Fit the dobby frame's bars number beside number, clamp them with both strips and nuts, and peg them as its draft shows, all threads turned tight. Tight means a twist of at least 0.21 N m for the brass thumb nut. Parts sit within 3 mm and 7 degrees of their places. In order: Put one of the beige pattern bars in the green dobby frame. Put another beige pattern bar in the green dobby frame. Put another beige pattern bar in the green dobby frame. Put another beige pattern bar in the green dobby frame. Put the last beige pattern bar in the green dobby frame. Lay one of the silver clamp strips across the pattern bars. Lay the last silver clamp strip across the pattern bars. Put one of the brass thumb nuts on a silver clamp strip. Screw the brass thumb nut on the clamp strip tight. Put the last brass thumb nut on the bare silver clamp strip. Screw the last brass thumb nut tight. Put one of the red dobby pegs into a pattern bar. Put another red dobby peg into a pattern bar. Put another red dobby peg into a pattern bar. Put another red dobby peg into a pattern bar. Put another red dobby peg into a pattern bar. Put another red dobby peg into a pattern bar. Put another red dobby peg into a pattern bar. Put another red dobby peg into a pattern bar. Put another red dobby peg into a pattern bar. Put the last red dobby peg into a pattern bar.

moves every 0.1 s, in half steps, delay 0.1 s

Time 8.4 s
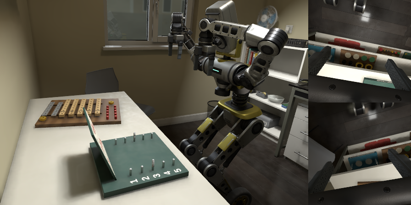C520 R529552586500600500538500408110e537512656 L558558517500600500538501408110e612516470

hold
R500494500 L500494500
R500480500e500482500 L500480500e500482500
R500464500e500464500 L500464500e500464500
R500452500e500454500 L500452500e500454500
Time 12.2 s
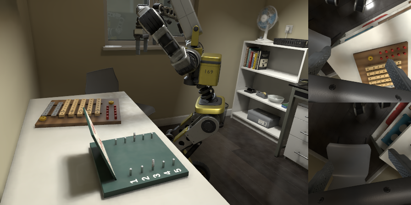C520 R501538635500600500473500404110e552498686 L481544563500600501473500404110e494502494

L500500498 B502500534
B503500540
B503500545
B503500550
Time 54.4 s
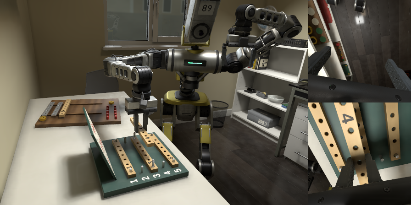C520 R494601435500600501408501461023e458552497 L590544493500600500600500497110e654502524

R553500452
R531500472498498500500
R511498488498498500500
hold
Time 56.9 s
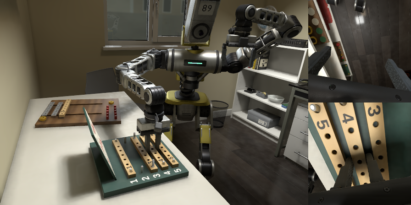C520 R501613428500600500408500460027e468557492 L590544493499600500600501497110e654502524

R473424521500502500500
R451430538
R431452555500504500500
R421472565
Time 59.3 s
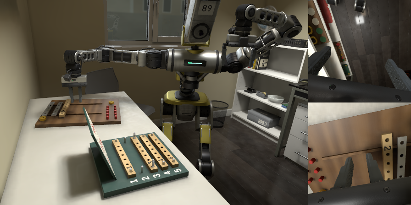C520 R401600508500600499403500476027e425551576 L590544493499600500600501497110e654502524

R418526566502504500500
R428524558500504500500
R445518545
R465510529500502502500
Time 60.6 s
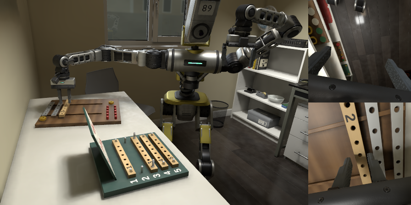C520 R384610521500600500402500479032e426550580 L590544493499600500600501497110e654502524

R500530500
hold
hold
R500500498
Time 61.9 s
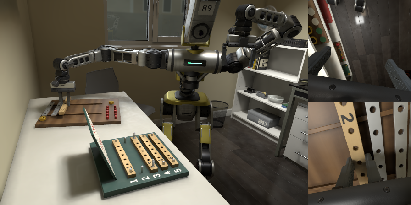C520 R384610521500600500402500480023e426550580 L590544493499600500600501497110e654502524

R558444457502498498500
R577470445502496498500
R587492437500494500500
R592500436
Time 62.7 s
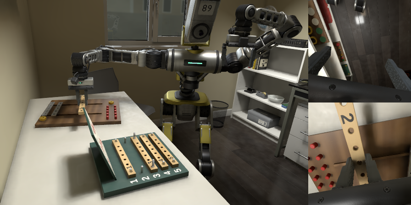C520 R420601496500600500403500474023e424550568 L590544493500600500600500497110e654502524

R583500426500496500500
R582500424500496498500
R580500423500494498500
R576500420498494500500e513500411 Le500500500
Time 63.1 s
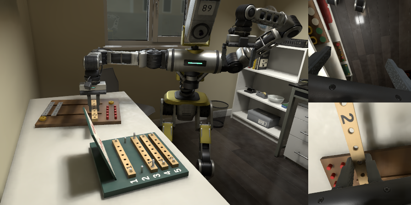C520 R435601482500600501404500471023e423551555 L590544493500600500600500497110e654502524

R575500418
R573498416498496500500
R571500415500494500500
R570500415500494500500
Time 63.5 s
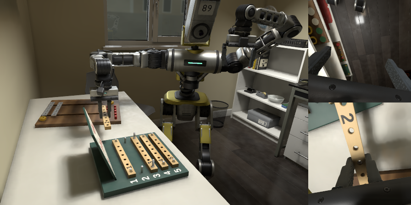C520 R453601462500600500406500467023e429551530 L590544493500600500600500497110e654502524

R568500412500494500500
R566500410
R564500410498496500500
R564498410498494500500
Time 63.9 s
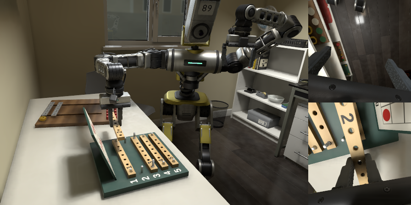C520 R466601446500600501406501465023e438552515 L590544493500600500600500497110e654502524

R564498410498494500500
R564498410498494502500
R556500420
R542500439498496500500
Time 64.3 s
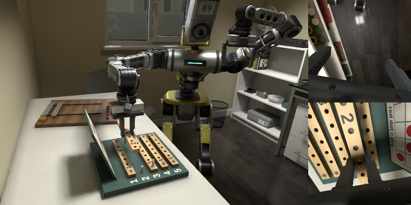C520 R481601425500600501408500461023e462551494 L590544493500600500600500497110e654502524

R524500462
hold
R501498496
hold
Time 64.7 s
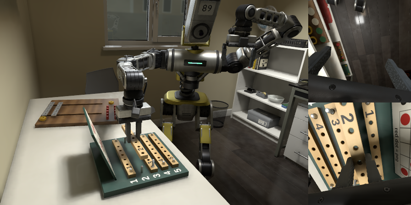C520 R484600420500600500409500460023e469550491 L590544493500600500600500497110e654502524

hold
R500518500
R500538498
R498546500
R500540500500500502500
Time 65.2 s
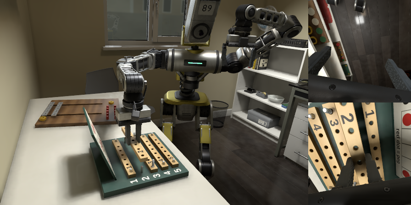C520 R484606420501600500409501460023e470553491 L590544493499600500600501497110e654502524

R500536500
R500532498
R500530500
R500526500
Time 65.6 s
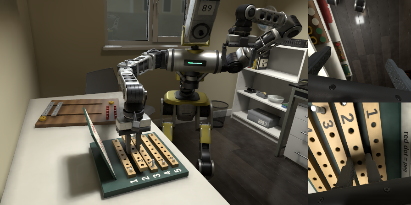C520 R484613420500600500409500460023e470557491 L590544493499600500600501497110e654502524

R500516500
hold
hold
R500502502502500500510
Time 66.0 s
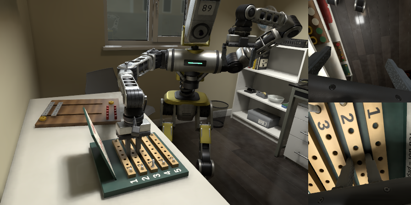C520 R484616420500600500409500460023e470557491 L590544493499600500600501497110e654502524

R500502500502500500504
R500498500
R500476500
R497450503
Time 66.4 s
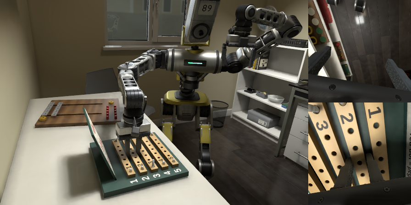C520 R484616420500600500409500460027e471557491 L590544493499600500600501497110e654502524

R483434523
R463436547500502500500
R444462572500504500500
R434490586500506498500e395494571
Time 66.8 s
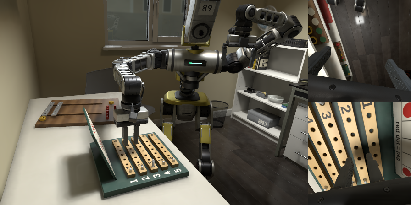C520 R479603427499600500408499460027e456552498 L590544493499600500600501497110e654502524

R429504591500506498500
R429504591500506500500
R429504591502506500500
R427504591
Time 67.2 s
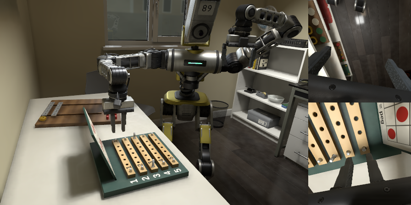C520 R464603446499600499407499464027e438552516 L590544493499600500600501497110e654502524

R424506588502504498500
R420506585500506498500
R417504580500506500500
R416504578502504500500
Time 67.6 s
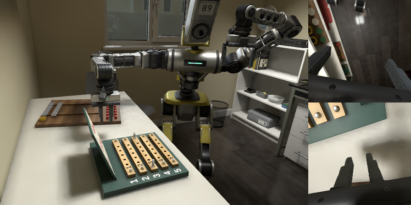C520 R450604462500600500405500467027e429552531 L590544493499600500600501497110e654502524

R414504576502504500500
R413504573500506500500
R411504571
R407504570502504500500
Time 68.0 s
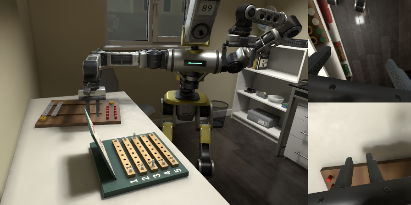C520 R432604478500600500404500471027e424552550 L590544493499600500600501497110e654502524

R406504568502506500500
R406504566
R406504566500504500500
R406504566500504500500
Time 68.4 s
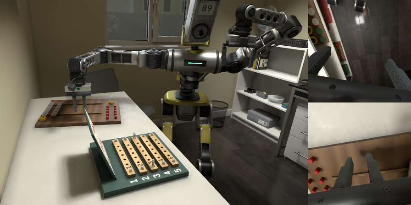C520 R409605494500600500403500474027e424550566 L590544493499600500600501497110e654502524

R406502566500506500500e503502533
R406502564e501504523
R406504564500504502500e499502512
R409504562502504502500e501500506
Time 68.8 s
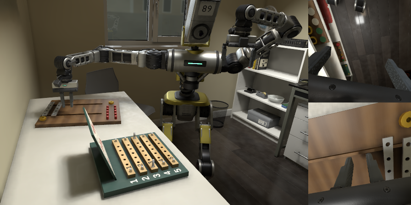C520 R392606506501600500403501477027e424550571 L590544493499600500600501497110e654502524

R425504551502504500500
R447502536
R471500518500502502500
hold
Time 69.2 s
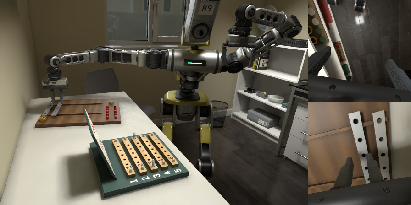C520 R375607518501600500402501480027e424550571 L590544493499600500600501497110e654502524

hold
hold
hold
R500518500500500500505
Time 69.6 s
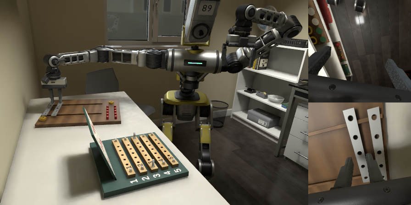C520 R375607518500600500402500480027e424550571 L590544493499600500600501497110e654502524

R500536500
R500542500
R500536500
R500522500
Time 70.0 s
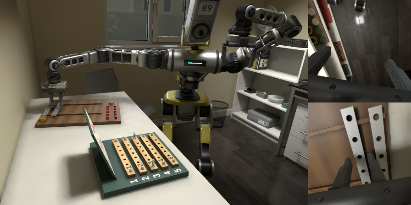C520 R375613518500600500402500480032e424551570 L590544493499600500600501497110e654502524

hold
hold
hold
R500500500500500500468
hold
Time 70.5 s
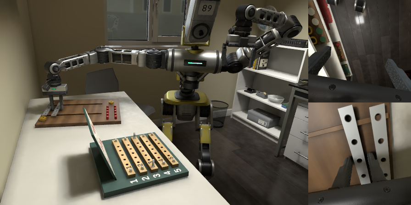C520 R374615518500600500402500480032e424551570 L590544493499600500600501497110e654502524

hold
hold
R500486500
R500464500
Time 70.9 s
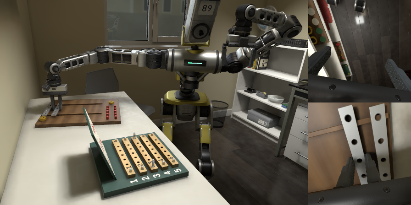C520 R374615518500600500402500480021e424551570 L590544493499600500600501497110e654502524

R514444491500504500500
R538434475500512500500
R562444458500522500500
R579470445500530500500
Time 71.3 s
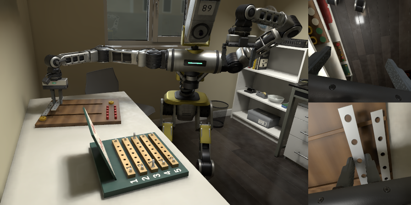C520 R380604515500600500401500486021e424550572 L590544493500600500600500497110e654502524

R588494441500532498500
R591502438500532498500e495506485
R591502438500534500500e497508477
R591500438500534500500
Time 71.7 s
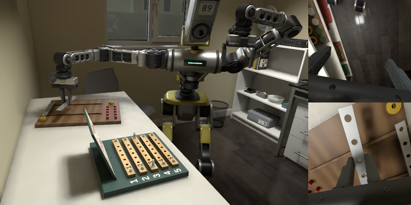C520 R396602504500600500400500506021e424550570 L590544493500600500600500497110e654502524

R593500440500534498500
R593500438498534498500
R593500438498534500500
R591500440500534500500
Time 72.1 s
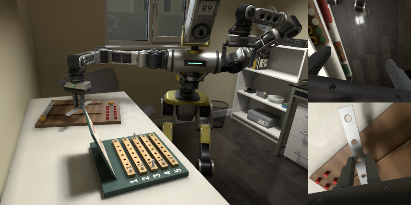C520 R415602491500600500405500530021e423551562 L590544493499600500600501497110e654502524

R591500440500534500500
R591500438500534500500
R591500438500532500500e510502426
R591500438500532500500e514500423
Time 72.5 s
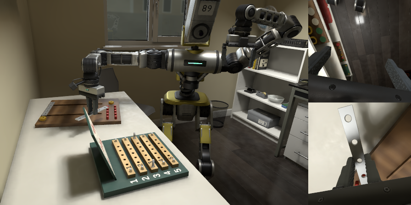C520 R437602476500600500417500555021e425552545 L590544493500600500600500497110e654502524

R591498438498534500500e521500423
R591500440498534500500e526498420
R591500440500534500500
R591500440500534500500
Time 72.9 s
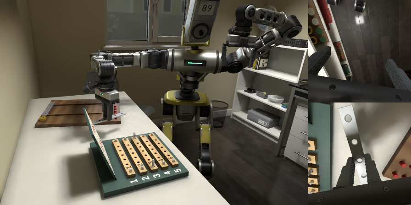C520 R457602463500600500432500574021e431552528 L590544493499600500600500497110e654502524

R591500440500534500500
R591500440498532500500
R579500447498528500500
R560500460498522500500
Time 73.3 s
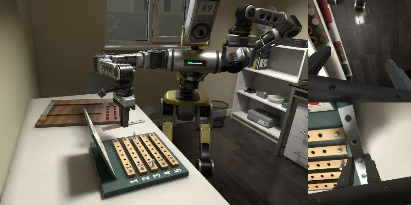C520 R476602451500600500452500588021e441552511 L590544493500600500600500497110e654502524

R538500475500514500500
R517498489500506498500
hold
hold
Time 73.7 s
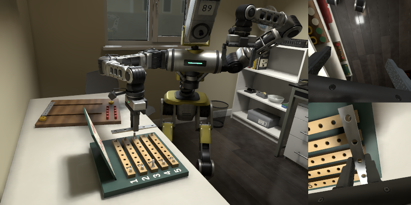C520 R483603446500600500460500591021e445553507 L590544493499600500600501497110e654502524

R500500500
R500506500
R500518500
R500526500500500502500
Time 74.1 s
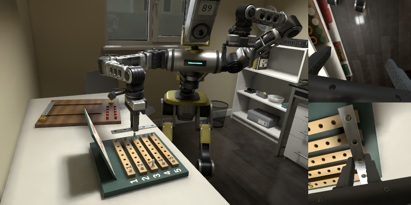C520 R483603446500600500460500591021e445553507 L590544493499600500600501497110e654502524

R500526500
R502524500
R500522500
R500522500
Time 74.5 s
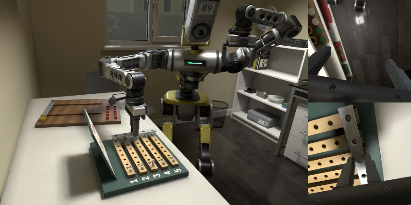C520 R483608446500600500460500592021e445555507 L590544493499600500600501497110e654502524

R500522500
R500518500
hold
hold
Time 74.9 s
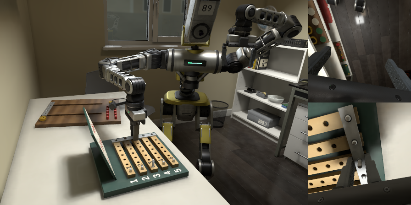C520 R483613446500600500460500591021e445557507 L590544493499600500600501497110e654502524

hold
R500504500500500500510
R500504500500500500508
hold
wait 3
